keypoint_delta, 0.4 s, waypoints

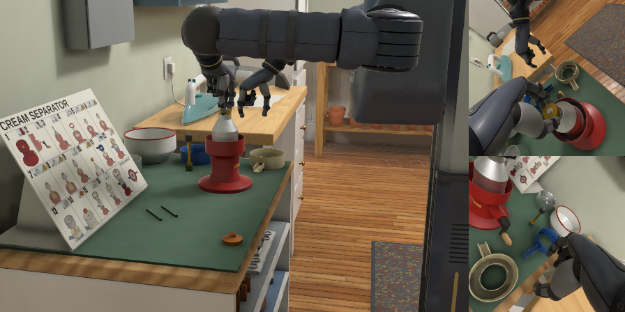R 57 358 1750, 0 100 0, -98 0 -22, 36, tips 15 12 124, 15 82 125, 7 44 75, -10 40 65, -22 39 59. L -28 297 1514, 0 100 0, -31 0 -95, 25, tips 21 -27 124, 23 -68 125, 5 -65 125, -10 -43 56, -22 -42 50. Base. Camera 517, 0 27 96, 100 0 0

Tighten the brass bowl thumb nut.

R500500500496500499505500501t500500500m500500499r500500500l500500500 L501501500505499494497499505t500502500i500499500m500498500r501500500l500500500 B500500500
